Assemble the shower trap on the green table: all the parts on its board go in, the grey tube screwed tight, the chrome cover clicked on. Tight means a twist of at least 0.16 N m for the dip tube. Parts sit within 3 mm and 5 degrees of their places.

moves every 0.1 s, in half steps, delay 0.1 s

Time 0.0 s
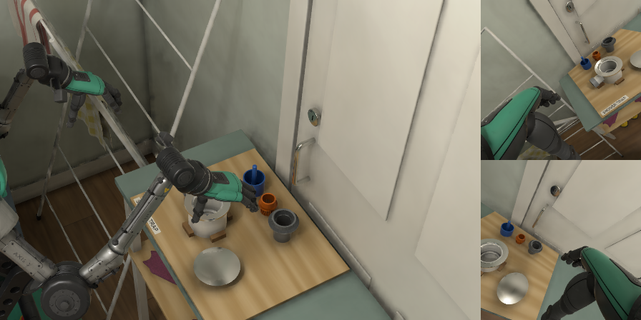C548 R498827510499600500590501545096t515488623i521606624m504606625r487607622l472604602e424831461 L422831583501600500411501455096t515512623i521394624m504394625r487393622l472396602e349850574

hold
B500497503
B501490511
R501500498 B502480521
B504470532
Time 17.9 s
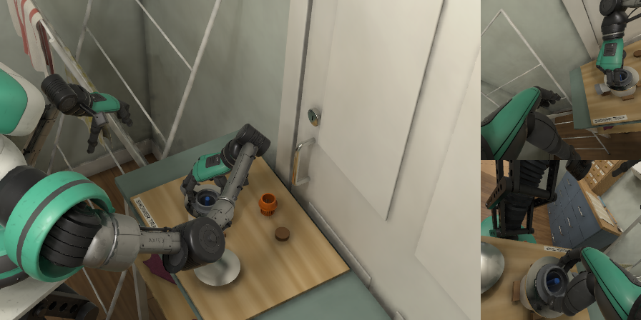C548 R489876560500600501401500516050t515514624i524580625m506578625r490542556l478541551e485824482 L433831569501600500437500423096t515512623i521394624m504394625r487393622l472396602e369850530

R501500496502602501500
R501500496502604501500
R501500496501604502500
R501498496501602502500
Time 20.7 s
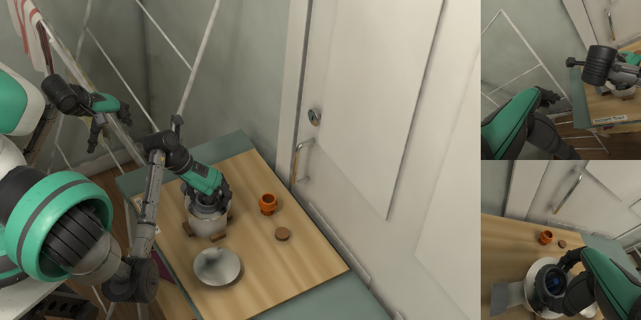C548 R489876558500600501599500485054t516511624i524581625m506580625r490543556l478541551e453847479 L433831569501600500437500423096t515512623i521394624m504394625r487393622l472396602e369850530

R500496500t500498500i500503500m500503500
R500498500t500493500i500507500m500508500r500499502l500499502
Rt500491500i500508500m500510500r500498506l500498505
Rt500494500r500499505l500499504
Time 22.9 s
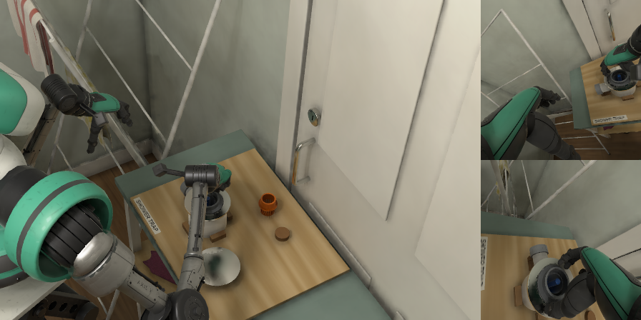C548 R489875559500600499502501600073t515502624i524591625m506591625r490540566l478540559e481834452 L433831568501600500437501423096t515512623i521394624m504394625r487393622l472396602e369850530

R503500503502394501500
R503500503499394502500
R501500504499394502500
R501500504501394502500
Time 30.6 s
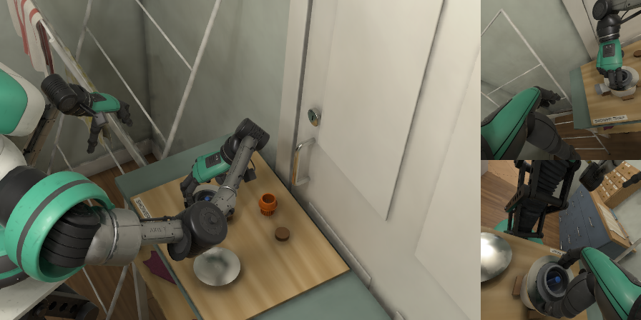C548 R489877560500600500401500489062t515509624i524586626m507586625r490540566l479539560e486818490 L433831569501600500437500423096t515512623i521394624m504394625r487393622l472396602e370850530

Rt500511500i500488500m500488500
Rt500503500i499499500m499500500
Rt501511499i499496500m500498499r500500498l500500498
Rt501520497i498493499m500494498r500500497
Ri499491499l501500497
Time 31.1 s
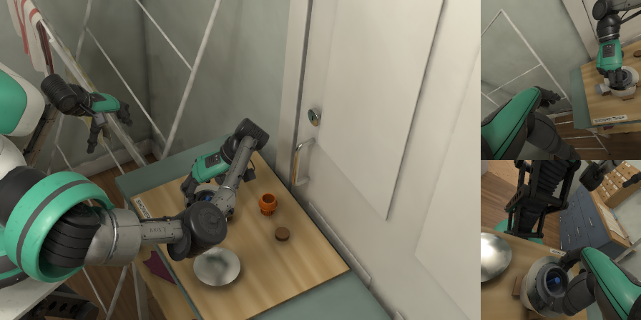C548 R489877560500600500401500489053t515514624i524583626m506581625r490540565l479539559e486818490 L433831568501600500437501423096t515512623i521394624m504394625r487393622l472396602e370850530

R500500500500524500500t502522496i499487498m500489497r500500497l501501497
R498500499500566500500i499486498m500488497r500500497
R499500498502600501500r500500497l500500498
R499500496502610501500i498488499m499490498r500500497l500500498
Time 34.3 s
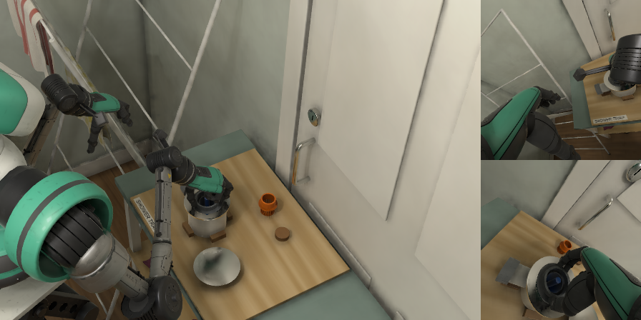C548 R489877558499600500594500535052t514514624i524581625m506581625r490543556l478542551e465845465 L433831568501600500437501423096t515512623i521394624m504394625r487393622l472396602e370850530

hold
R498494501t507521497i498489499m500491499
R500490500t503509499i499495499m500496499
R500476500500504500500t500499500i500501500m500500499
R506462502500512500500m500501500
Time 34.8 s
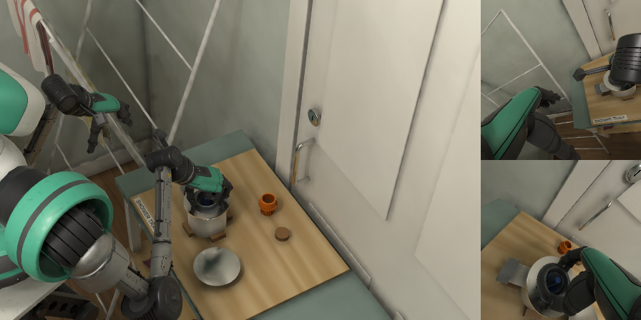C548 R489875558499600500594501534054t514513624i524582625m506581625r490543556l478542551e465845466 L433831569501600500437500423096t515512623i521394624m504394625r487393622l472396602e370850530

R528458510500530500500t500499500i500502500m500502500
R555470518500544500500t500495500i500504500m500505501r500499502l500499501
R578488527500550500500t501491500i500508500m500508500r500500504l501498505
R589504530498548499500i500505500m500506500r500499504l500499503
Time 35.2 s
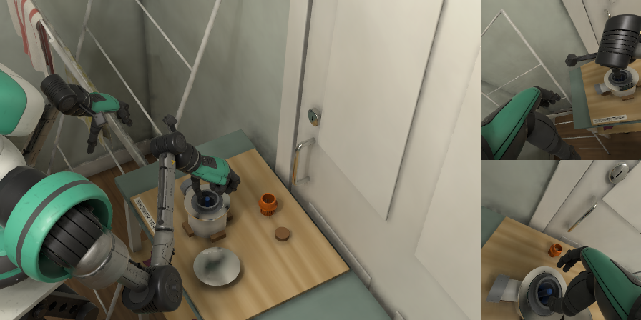C548 R496869561499600501599500513059t514510624i524585625m506584625r490542557l478542552e465843477 L432831568501600500437501423096t515512623i521394624m504394625r487393622l472396602e370850530

R593512531498544499500r500498506l501498505
R592514529501540498500r500498505l500499504
R590518528501540498500i499500500r500499505
R584524527501542498500r500500502l500500502
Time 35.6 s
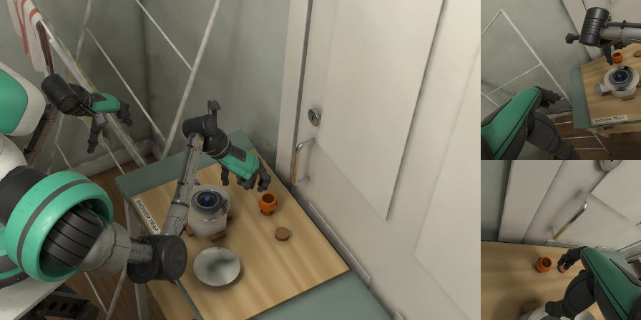C548 R515872567499600500598501481070t515504624i524589625m506589625r490540564l478539558e467834493 L433831569501600500437501423096t515512623i521394624m504394625r487393622l472396602e370850530

R565528521501542498500r500500502
R540530514501540498500r500500501l501500501
R517520505501526498500
hold
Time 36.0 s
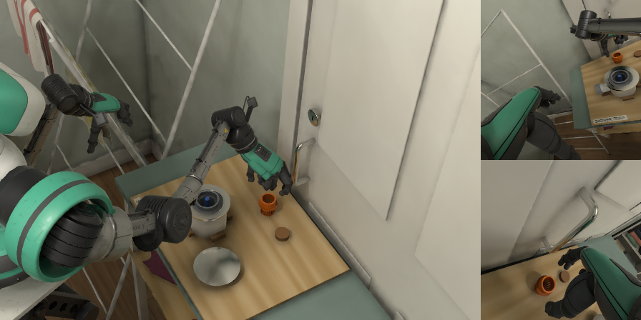C548 R527878571499600500589500453070t515504624i523589625m506589625r490540566l479539559e468822506 L433831569501600500437501422096t515512623i521394624m504394625r487393622l472396602e370850530

hold
R500500500
hold
hold
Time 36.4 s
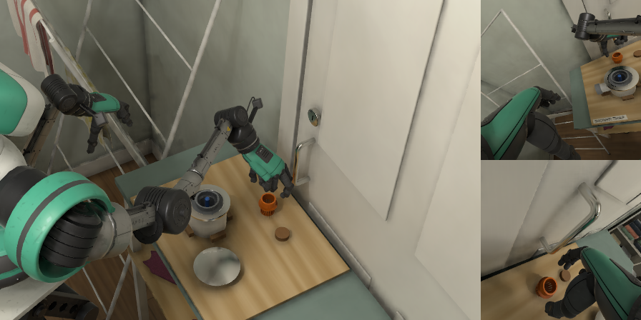C548 R527878571500600500588500452070t515504624i523589625m506589625r490540566l479539559e468822506 L433831568501600500437501423096t515512623i521394624m504394625r487393622l472396602e370850530

hold
hold
R498512493t500506500i500495500m500495500
R495528490
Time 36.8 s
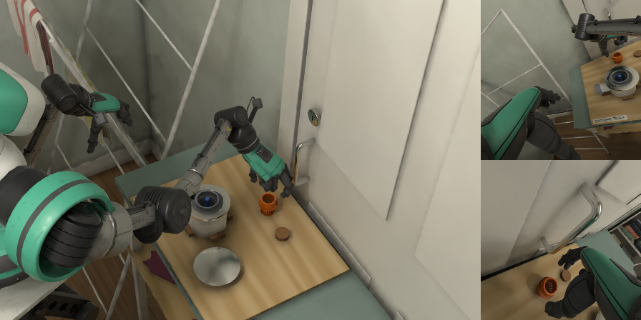C548 R527878571500600500588500452070t515504624i523589625m506589625r490540566l479539559e468823506 L433831569501600500437500423096t515512623i521394624m504394625r487393622l472396602e370850530

R495538490m500495500
R497536495t500501500i501500500m500499500
R499534498t500506500i500497500m500497500r500500499
R498528499t500502500i500498500m500498500r499500500
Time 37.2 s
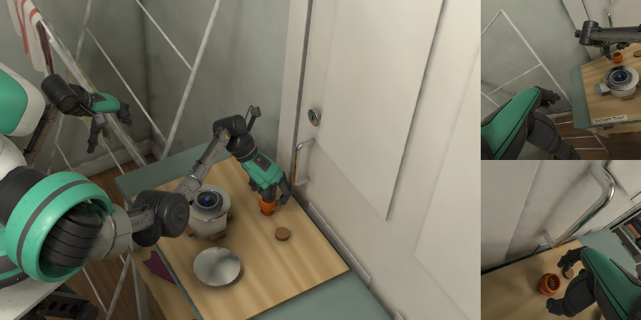C548 R526886569500600500588500452060t515509624i524585625m506584625r490540566l479539559e467824506 L433831568501600500437500423096t515512623i521394624m504394625r487393622l472396602e370850530

R500516500t500505500i500497500m500497500
Rt501513499i500493500m500493499r500500497l500500498
Rt500499500i500499500m500499500r501500500l500499500
Rt500496500r500500501l500500501
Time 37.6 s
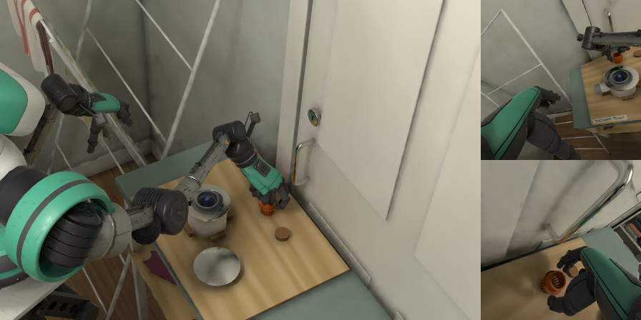C548 R526889570500600500588500452045t515519624i524579626m506578625r490540565l479539558e466824506 L433831569501600500437500423096t515512623i521394624m504394625r487393622l472396602e370850530

hold
Rt500503500i500496500m500497500
Rt500511500i500490500m500491500
Rt500512500i500488500m500488500
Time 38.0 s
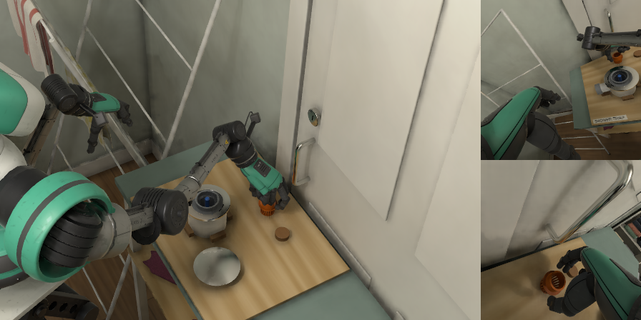C548 R526889569500600500588500452049t515515624i524579626m506579625r490540566l479539560e466824506 L433831569501600500437500423096t515512623i521394624m504394625r487393622l472396602e370850530

Rt500504500i500495500m500495500
Rt500504499i500498499m500498499r500500499l500500499
Rt501508498i499496499m500498499r500500497l500500497
R500496500t501511498i499495499m500497499l501500497
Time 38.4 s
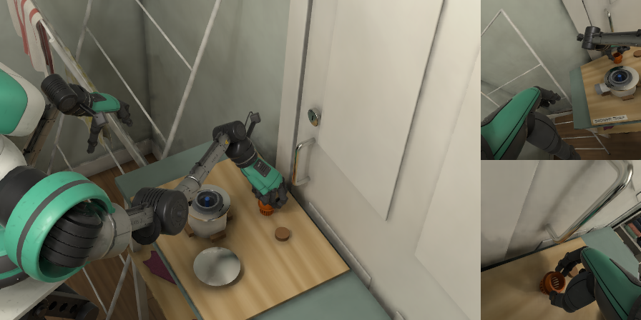C548 R526889569500600500588500452033t515523624i524571625m506571625r490540566l478539559e466824506 L433831569501600500437500423096t515512623i521394624m504394625r487393622l472396602e370850530

R500476500500496500500t501509498r500500497
R498450499500490500500i500493499m500496499r500500497l501501497
R486424498500478500500t501509499m500495499e515534454
R471410492500466500500r500500497e517540442
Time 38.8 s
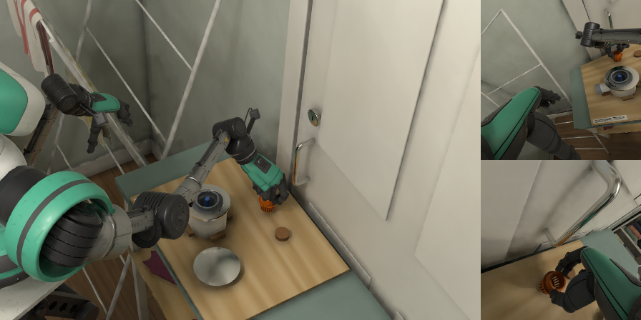C548 R526882570500600500590500457031t515524624i524571625m506570624r490540562l479540556e468828501 L433831569501600500437500423096t515512623i521394624m504394625r487393622l472396602e370850530

R446416484500460500500m500496499r500501497l500500498e508544436
R425430478500460500500
R407448475498462501500t501510498i499494499r500501497l500500498
R401458475498464501500
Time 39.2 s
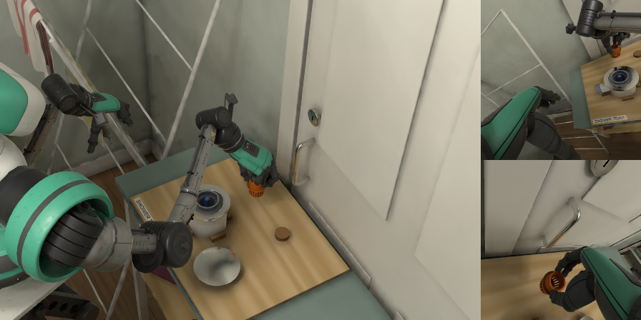C548 R514865566501600501598499483031t515524624i524570625m506569625r490541559l479540553e468837488 L433831568501600500437500423096t515512623i521394624m504394625r487393622l472396602e370850530

R399466475499466502500
R403472474499468502500r500501499l500501499
R421492479498466501500
R444508486498466501500
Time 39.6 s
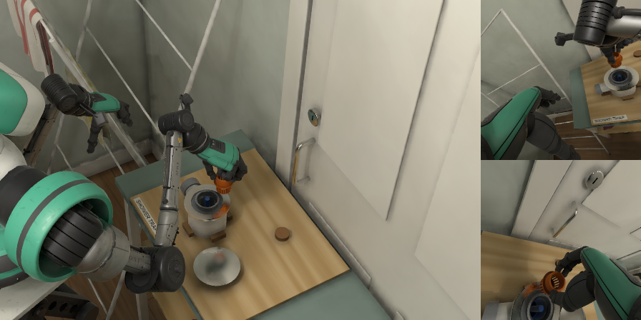C548 R494858561500600501600500507031t515524624i524570625m506569625r490542557l478541552e465843479 L433831569501600500437500423096t515512623i521394624m504394625r487393622l472396602e370850530

R471512493499478502500r500501499l500501499
R490506497500492500500e506500487
hold
hold
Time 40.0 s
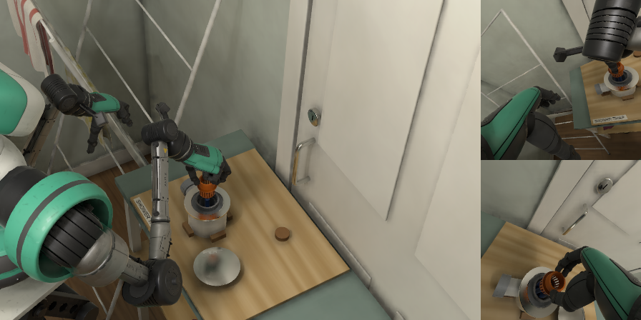C548 R488860560500600500598500520031t515524624i524570626m506569625r490543556l478542551e465843475 L433831568501600500437500423096t515512623i521394624m504394625r487393622l472396602e370850530

R502512494501500502500
R501526490504500501500
R501538490
R501542496
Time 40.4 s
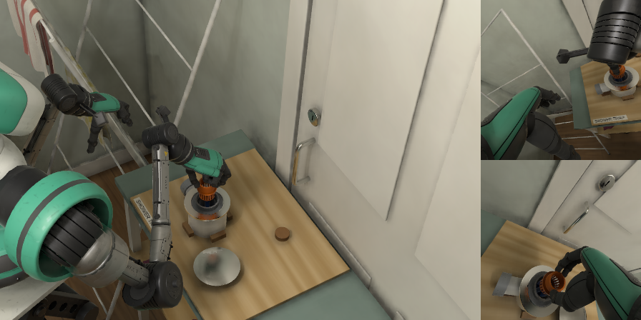C548 R489864558500600501598500520031t515524624i524570626m506569625r490543556l478542551e464845471 L433831569501600500437500423096t515512623i521394624m504394625r487393622l472396602e369850530

R500540500
R499534502
R500528500
R498522499
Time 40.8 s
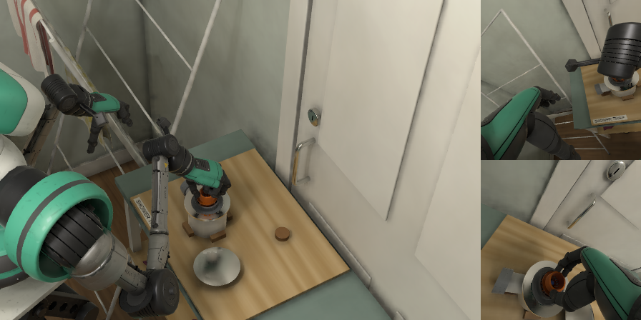C548 R489872558500600501598500520031t515524624i524570626m506569625r490543556l478542551e463846470 L433831569501600500437500423096t515512623i521394624m504394625r487393622l472396602e370850530

hold
R500504500
hold
hold
R500496500t501508498i499495499m500498499
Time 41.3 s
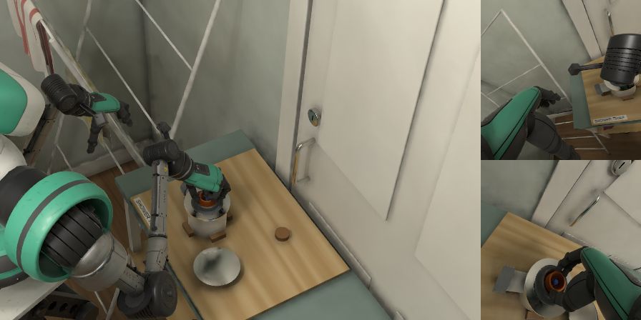C548 R489874558500600502598500520031t515524624i524570625m506569625r490543556l478542551e462846469 L433831568501600500437501423096t515512623i521394624m504394625r487393622l472396602e370850530

R500490500t500503500i500498500m500499500
R500476500t500499500i500501500m500501500
R502468494t500499500i500501500m500501500
R504472472t500498500i500502500m500502500
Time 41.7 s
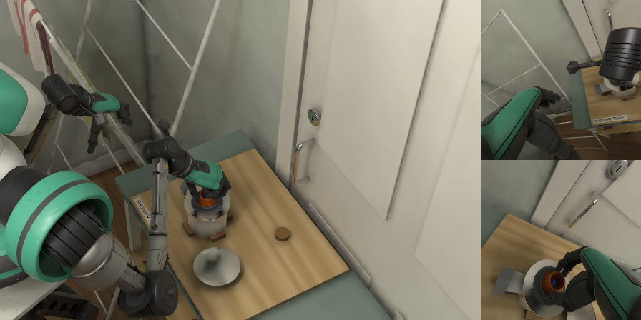C548 R489870558500600502598500520034t515522625i524572626m506570625r490543556l478542551e463846470 L433831569501600500437500423096t515512623i521394624m504394625r487393622l472396602e370850530

R510488445t500498500i500503500m500503500
R514510423499500498500t500494500i500505500m500506500r500499501l500499501e512502422
R515528415t500489500i500510500m500511501r500497503e510498409
R515538413t500485500i500514500m500515501r500498506l500499504
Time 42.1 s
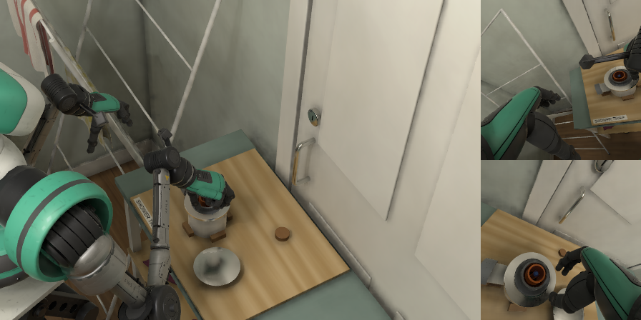C548 R491871544501600501598498520046t515516625i524578626m506577625r490541557l478541552e465846455 L433831568501600500437500423096t515512623i521394624m504394625r487393622l472396602e370850530

R515540415t500483500i500516500m500517501l501498506
R513544420498500499500t500483500i500516500m500518500r500500503
R511546428t500486499i500514499m500514499r500500502l500500503
R509544446r500500502l500500502
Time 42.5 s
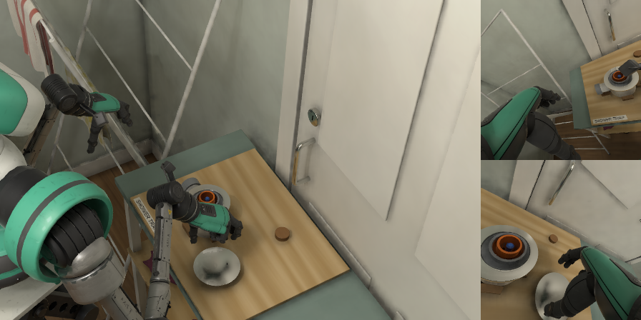C548 R494880527501600501598498520088t515496625i524598626m506599626r490540562l478540557e464843436 L433831568501600500437500423096t515512623i521394624m504394625r487393622l472396602e370850530

R506538466499500498500r500500502
R503524484m500501500r500500502
Rr500500502l501500501
hold
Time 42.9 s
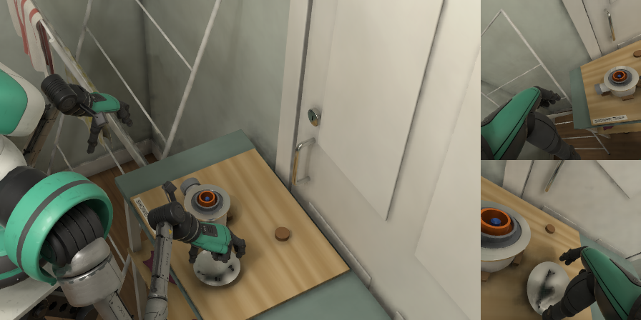C548 R495886522503600500598497520095t515492624i524602625m507602625r490540565l478539559e463842431 L433831568501600500437500423096t515512623i521394624m504394625r487393622l472396602e370850530

R499500502
hold
Rt500496499i499505498m500502499r500500502
Rt499487495i498514493m499510496r499499512l500499507
Rt499479490i498522487m498520490r497523541l499505528
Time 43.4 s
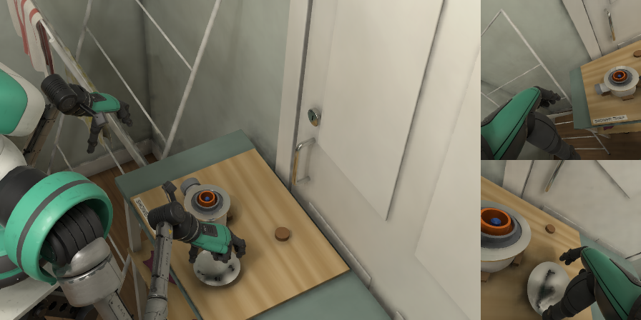C548 R495886523503600500598497520096t515490623i524605624m507603625r490540567l479539560e463842432 L433831568501600500437501423096t515512623i521394624m504394625r487393622l472396602e370850530

Rt502477485i498521486m498521488r496566545l494539544
Rt499484488i499515488r497583526l491579522
Rt500493493m499510492r500563500l491578496
Rt500498496l495548478
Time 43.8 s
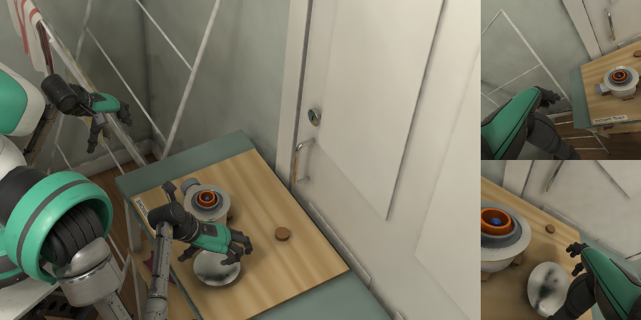C548 R495886523503600500598497520096t514465609i522628608m504625612r486610614l472596603e463842432 L433831568501600500437500423096t515512623i521394624m504394625r487393622l472396602e370850530

Rt501499498r501513493l500513489
R500502500t501502501i500497503m500497503r500502501l502498502
R502516501t500508507i500491507m500490508r500495506l503492509
R502530501t500511509i500488510m500489509r500491508
